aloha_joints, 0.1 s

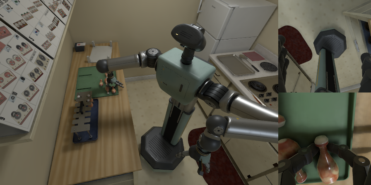R joints 84 31 125 96 59 -6 -5, 201 -626 22, -3 2 -100, -85 53 3, 14, tips 0 -20 143, 23 98 133, 0 12 144, -23 101 131. L joints 156 67 -140 138 -83 23 -90, 355 341 331, 0 0 -100, 48 -88 0, 126, tips 0 76 145, 23 -74 147, 0 -74 147, -23 -74 147. Torso joints 871. Base. Camera 727 330 1106, -46 -49 -74, -74 67 1
[2.717, 1.177, -2.446, 2.406, -1.455, 0.409, -1.568, 1.00, 0.000, 0.076, 0.145, 0.023, -0.074, 0.147, 0.000, -0.074, 0.147, -0.023, -0.074, 0.147, 1.469, 0.549, 2.177, 1.677, 1.026, -0.112, -0.086, 0.11, 0.000, -0.020, 0.143, 0.023, 0.098, 0.133, 0.000, 0.012, 0.144, -0.023, 0.101, 0.131, 0.871, 0.000, 0.000, 0.000]

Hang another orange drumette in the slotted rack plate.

[2.717, 1.174, -2.445, 2.406, -1.454, 0.412, -1.565, 1.00, 0.000, 0.076, 0.145, 0.023, -0.074, 0.147, 0.000, -0.074, 0.147, -0.023, -0.074, 0.147, 1.462, 0.550, 2.185, 1.672, 1.024, -0.106, -0.082, 0.19, 0.000, -0.022, 0.145, 0.023, 0.103, 0.129, 0.000, 0.020, 0.147, -0.023, 0.102, 0.130, 0.871, 0.000, 0.000, 0.000]
